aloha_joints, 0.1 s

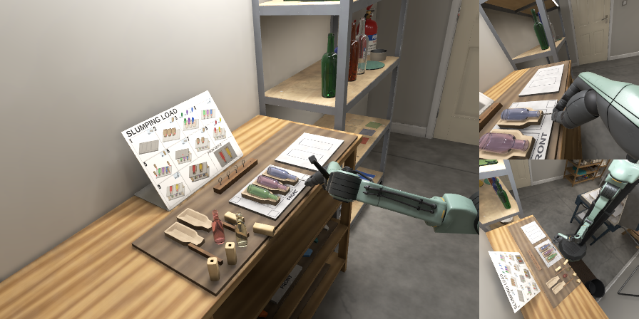R joints -14 -9 113 -57 -84 132, 532 -113 48, 74 -21 -64, -26 -96 2, 0, tips 20 46 149, 23 58 149, 8 53 81, -14 50 72. Torso joints 672. Base. Camera 219 786 697, 47 -73 -50, -86 -49 -10
[-0.239, -0.159, 1.978, -1.003, -1.460, 2.298, 0.00, 0.020, 0.046, 0.149, 0.023, 0.058, 0.149, 0.008, 0.053, 0.081, -0.014, 0.050, 0.072, 0.672, 0.000, 0.000, 0.000]

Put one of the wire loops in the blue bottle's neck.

[-0.205, -0.154, 1.978, -0.967, -1.411, 2.254, 0.00, 0.021, 0.052, 0.147, 0.023, 0.057, 0.149, 0.008, 0.053, 0.082, -0.014, 0.050, 0.072, 0.672, 0.000, 0.000, 0.000]
